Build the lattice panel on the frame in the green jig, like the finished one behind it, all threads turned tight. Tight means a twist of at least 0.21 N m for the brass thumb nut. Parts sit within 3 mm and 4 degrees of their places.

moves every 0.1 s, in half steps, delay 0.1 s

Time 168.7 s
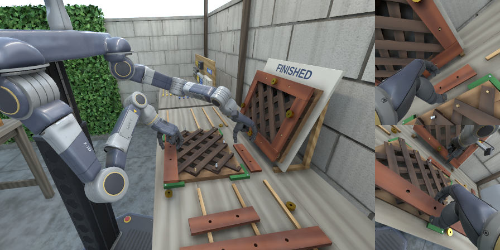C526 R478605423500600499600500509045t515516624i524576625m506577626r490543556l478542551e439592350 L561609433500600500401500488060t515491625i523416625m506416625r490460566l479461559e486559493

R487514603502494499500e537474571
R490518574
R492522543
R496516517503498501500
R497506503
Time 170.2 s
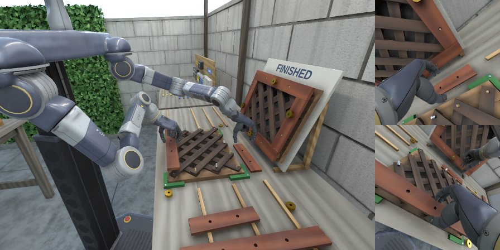C526 R476611444499600500599501513045t515516624i524576625m506577626r490543556l478542551e447587366 L561609433500600500401500488060t515491625i523416625m506416625r490460566l479461559e486559493

hold
Lt502487500i498495500m498493501
Lt501488500i497499500
Lt501488500m499493500
Lt501490500i499501501m500493500
Lt501490500m500493500
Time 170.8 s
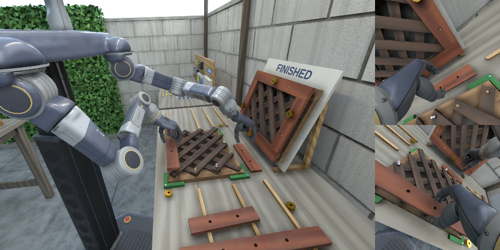C526 R476611444499600500599501513045t515516624i524576625m506577626r490543556l478542551e447587366 L561609433500600500401500488052t516478625i520415625m504409626r490460566l479461559e486559493

Lm500493500
Li500497500m500493499
Rm499492498 Lt500499500m500493499
Li500497500m500493499
Li500498500
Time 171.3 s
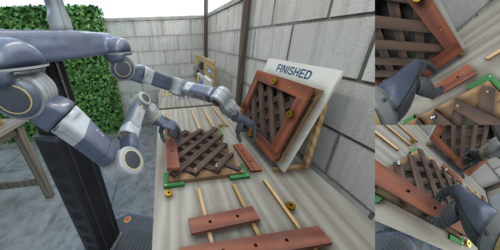C526 R476611444499600500599501513045t515516624i524576625m506577625r490543556l478542551e447587366 L561609433500600500401500488050t517470625i521412626m504397626r490460566l479461559e486559493

hold
Li500498500
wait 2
Li500499500
L497498497i500499500
Li500499500
Li500499500
Li500499500
Li500499500
